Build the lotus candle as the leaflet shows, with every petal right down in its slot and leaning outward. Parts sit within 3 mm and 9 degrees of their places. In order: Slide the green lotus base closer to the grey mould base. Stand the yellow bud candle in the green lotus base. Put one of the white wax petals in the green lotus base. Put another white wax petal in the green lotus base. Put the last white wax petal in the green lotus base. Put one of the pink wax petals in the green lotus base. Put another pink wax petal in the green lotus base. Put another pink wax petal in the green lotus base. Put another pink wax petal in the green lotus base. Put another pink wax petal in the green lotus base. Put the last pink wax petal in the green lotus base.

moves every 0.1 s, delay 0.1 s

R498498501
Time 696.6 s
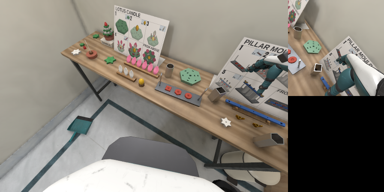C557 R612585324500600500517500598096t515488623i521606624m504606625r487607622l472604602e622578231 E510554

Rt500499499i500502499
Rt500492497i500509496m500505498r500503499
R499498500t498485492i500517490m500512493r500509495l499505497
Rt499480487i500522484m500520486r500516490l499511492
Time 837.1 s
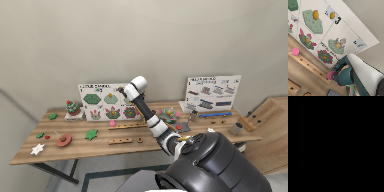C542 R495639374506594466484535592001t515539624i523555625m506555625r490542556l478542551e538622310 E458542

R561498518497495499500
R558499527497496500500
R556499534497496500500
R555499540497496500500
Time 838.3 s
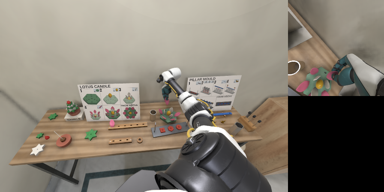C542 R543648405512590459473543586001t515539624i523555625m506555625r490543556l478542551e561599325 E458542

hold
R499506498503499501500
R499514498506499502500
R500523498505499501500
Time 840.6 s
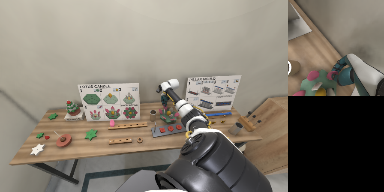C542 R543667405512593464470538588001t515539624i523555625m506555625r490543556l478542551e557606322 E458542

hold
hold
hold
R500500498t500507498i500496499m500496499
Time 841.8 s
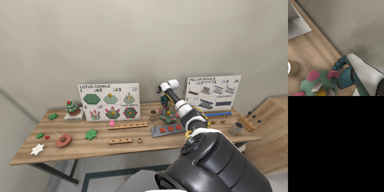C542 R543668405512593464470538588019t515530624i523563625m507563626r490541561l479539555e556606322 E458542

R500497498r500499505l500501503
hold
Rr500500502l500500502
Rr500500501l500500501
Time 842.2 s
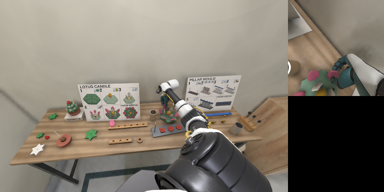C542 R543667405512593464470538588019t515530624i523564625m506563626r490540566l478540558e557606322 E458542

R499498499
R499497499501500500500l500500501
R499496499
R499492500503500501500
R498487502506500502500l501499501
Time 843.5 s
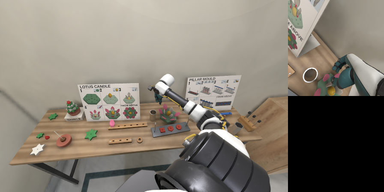C542 R523647390512596475472528592019t515530624i523564625m507563626r490540566l479539560e570605314 E458542

R448499456497502496500
R446499459497502496500
R444499465497502496500
R440500471496502495500
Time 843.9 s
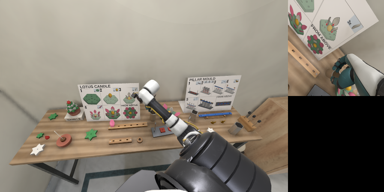C542 R502646374516595472477532592019t515530624i523564625m507563626r490540566l479539560e544624306 E458542

R437500477496502495500
R434499483496501495500
R433499490497501495500
R433499497497501495500
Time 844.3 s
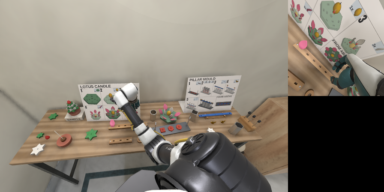C542 R476647367522592466482538591019t515530624i523564625m507563626r490540566l479539560e507626299 E458542

R435500502497502495500
R440504505498502496500
R445510505498501497500
R455521504498501498500
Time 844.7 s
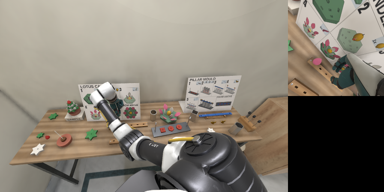C542 R450649369527588461487543589019t515530624i523564625m507563626r490540566l479539560e485612301 E458542

R465531503499501499500
R481534498
R494531493
R501523491
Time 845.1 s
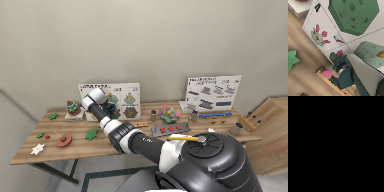C542 R441662368528587460488545589019t515530624i523564625m507563626r490540566l479539560e480606303 E458542

R502515493
R501508495500500500500
R501504497
hold
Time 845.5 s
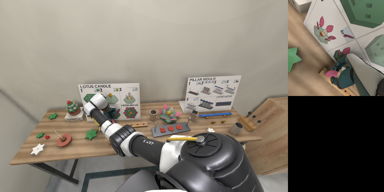C542 R441668367528587460488545589019t515530624i523564625m507563626r490540566l479539560e480608302 E458542

hold
hold
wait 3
R500499499
hold
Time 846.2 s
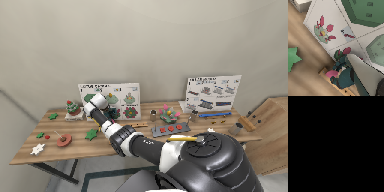C542 R441668367528587460488545589019t515530624i523564625m507563626r490540566l479539560e480608302 E458542

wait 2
R500498499t500505500i500495500m500494500
R500499500
Rt500505500i500495500m500494500
Rt500505500i500495500m500494500
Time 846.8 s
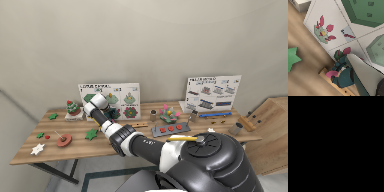C542 R441668367528587460488545589010t515534624i523559626m507558626r490540566l479539560e480608302 E458542

R500498499t500505500i500495500m500494500
Rt500505500i500494500m500494500
Rt500501500m500498499
Rt501507497i499497498m499496497r500500499l500500499
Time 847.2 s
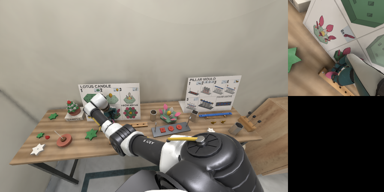C542 R441668367528587460488545589003t515536625i524555626m507554627r490540566l479539560e480608302 E458542

Rt502514495i499496497m499494496r500500497l500500497
Rt502518493i499495497m499492496l501500497
Ri499493497r500500497
R500498499r500500497l501501497
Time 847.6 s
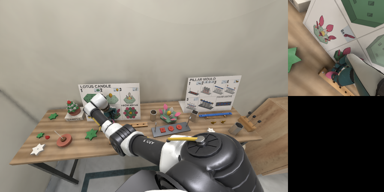C542 R441668367528587460488545589001t515538624i524554625m506553626r490540563l479539557e480608302 E458542

hold
Rr500500497l500500498
Rr500500497l500500498
R500496500
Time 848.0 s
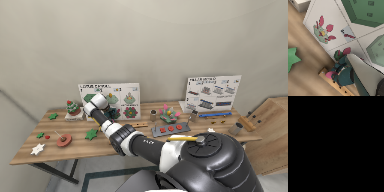C542 R441668367528587460488545589001t515538624i524554625m506553626r490540560l479539554e480608302 E458542

R500494501
R500489502r499501498l500501498
R500483502
R500472503
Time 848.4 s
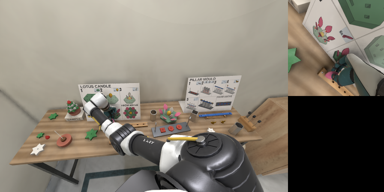C542 R441665368528587460488545589001t515538624i524554625m506554626r490540558l479540552e480607303 E458542

R501463504t501515495r500502499l500501499
R511453506501503502500
R525449505502507504500
R540460502503510506500
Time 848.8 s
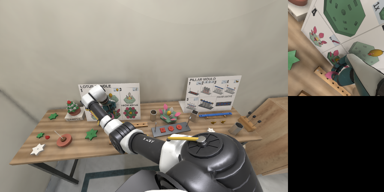C542 R444649371525588460490543590001t515538624i524554625m506554626r490542556l478541551e482608304 E458542

R550474498503512507500
R558486495503514507500
R564493494504516508500
R568497495505516509500
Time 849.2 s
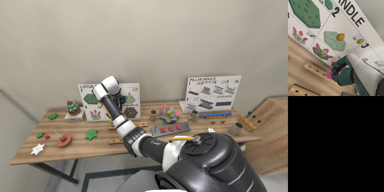C542 R465639371508592462503537593001t515538624i524554625m506554626r490542556l478541551e501621303 E458542

R569498496506516508500
R566498499505515506500
R563499503502514503500
R559498507500512501500
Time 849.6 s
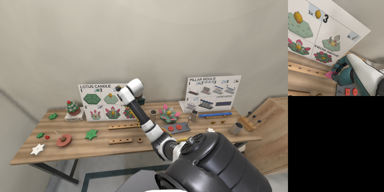C542 R493639371489595471520531593001t515538624i524554625m506554626r490542556l478541551e537625305 E458542

R555498511499511500500
R553498515498510498500
R553498520496510497500
R556498526495510496500
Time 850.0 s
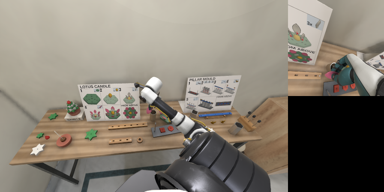C542 R516639376486595471535533588001t515538624i524554625m506554626r490542556l478541551e571606313 E458542

R557498530493509495500
R557498533492508494500
R555500534492508494500
R555503533492508495500
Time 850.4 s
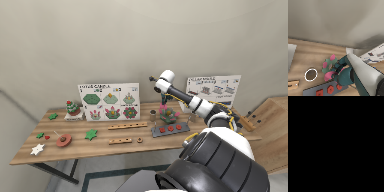C542 R541639389488592462549538578001t515538624i524554625m506554626r490542556l478541551e576593319 E458542

R548510528493506496500
R539515521494505496500
R522517511
R508514503499500498500
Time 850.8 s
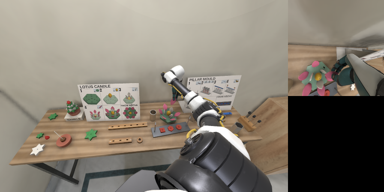C543 R560644400488588454558544569001t515538624i524554625m506554626r490542556l478541551e565597324 E458542

R501508499
R499502498500500499500
R499499498
hold
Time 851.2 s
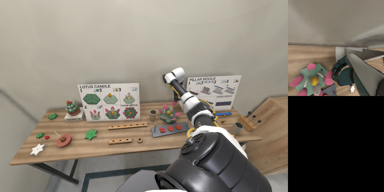C542 R561647401489588453558544568001t515538624i524554625m506554626r490542556l478541551e563598325 E458542

R499499499501499499500
R499505499501496500500
R499513499501494500500
R499523499501495500500
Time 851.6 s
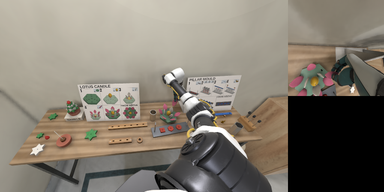C542 R561649401491588453556543571001t515538624i524554625m506554626r490542556l478541551e562599324 E458542

R499530499
R499527499
R499519499
R499511498
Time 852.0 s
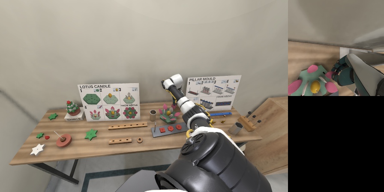C542 R561661401493588453554543573001t515538624i524554625m506554626r490542556l478541551e557603324 E458542

R499505497
R500500498
hold
hold
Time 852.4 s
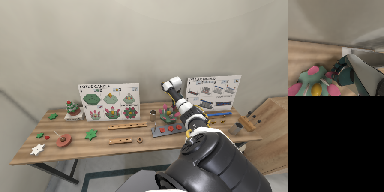C542 R561664401493588454554543573001t515538624i524554625m506554626r490542556l478541551e556604324 E458542

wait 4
R499498498
hold
hold
Ri497492497m499491495r500501499
hold
hold
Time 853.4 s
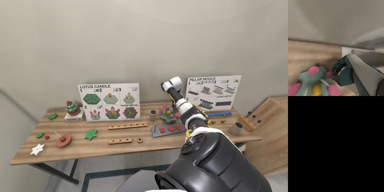C542 R561664401493588454554543573001t515538624i523554625m506553626r490543556l478541551e556604324 E458542

R499497498500500501500
R500497498500500503500
R500499498500501503500
R500502498501501502500
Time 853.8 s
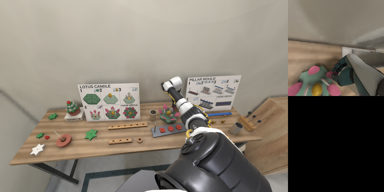C542 R561664401490588454553544573001t515538624i523554625m506553625r490543556l478541551e557603324 E458542

R499503498
R500503498500500500500
R499504499
R499504498
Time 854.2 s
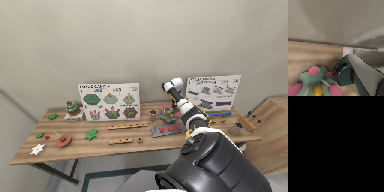C542 R561666401489588454553544573001t515538624i523554625m506553625r490543556l478541551e556604324 E458542

R499502498
hold
Rt501516494i499493497m500492496
hold
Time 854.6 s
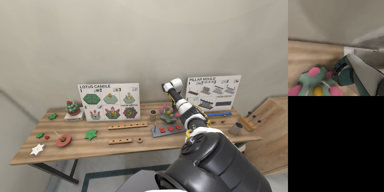C542 R561667401489588454553544573001t515538624i523554625m506553625r490543556l478541551e556604324 E458542

hold
Rt500508497i499496499m500496498
Rt500499500i499500500m499500500
R499498498t500498500i500502500m500502500
Rt500496500i500504500m500504500
Rt500493500i500508500m500510500r500499502l500499501
Ri501507500m500509500r500497503l501497503
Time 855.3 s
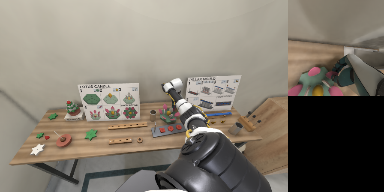C542 R561667401489588454553545572007t515534624i523558625m506556625r490543556l478541551e556604324 E458542

Rt500497500m500506500r500498506l501498505
Rm500501500r500499504
R500496499501500499500
R501494499503500498500r500500502l500501503
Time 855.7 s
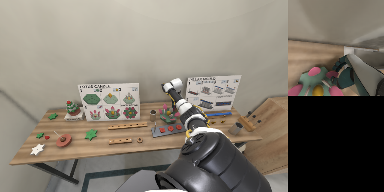C542 R561667401489588454553544573018t515530624i524564625m506564625r490541561l479539556e556604324 E458542

R502490500505500496500
R502485501508500495500r500500502l500500503
R503476502510500493500r500500502
R503467502511500493500r500500502
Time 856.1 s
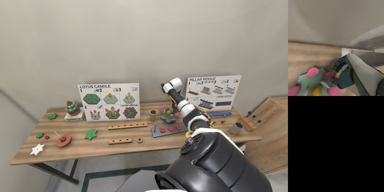C542 R562663402495592462555534576018t515530624i524564625m506563625r490541563l479540559e563604319 E458542

R502455497508501496500r500500502
R501447491504502498500
R501449486499504496500
R500456483495506493500
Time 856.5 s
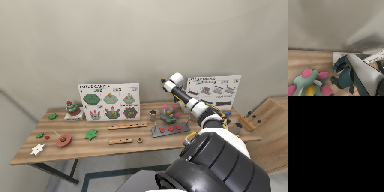C542 R563645401501596472558522578018t515530624i524564625m506563625r490540566l479539559e577593318 E458542

R499469485495506494500
R499480490497504496500
R500491494
R500496497
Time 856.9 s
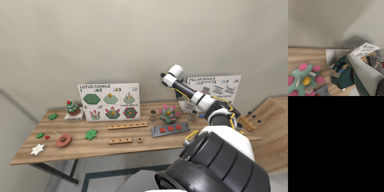C542 R563634396506594467565521573018t515530624i524564625m506563625r490541566l479539559e579589320 E458542

hold
hold
hold
hold
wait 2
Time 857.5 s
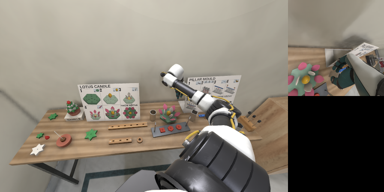C542 R563634396506594467565521573018t515530624i524564625m506563625r490541566l479539559e579589320 E458542

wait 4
R499498499
hold
hold
R500498499
hold
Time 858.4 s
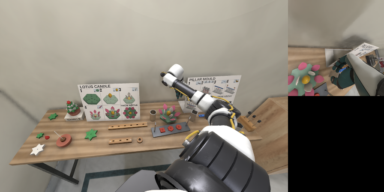C542 R563633396506594467565522573018t515530624i524564625m506563625r490541566l479539559e579589320 E458542

hold
hold
hold
hold
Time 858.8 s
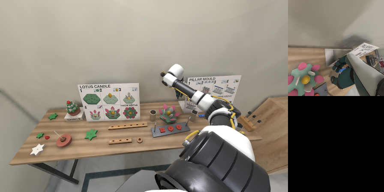C542 R563633396506594467565521573018t515530624i524564625m506563625r490541566l479539559e579589320 E458542

done
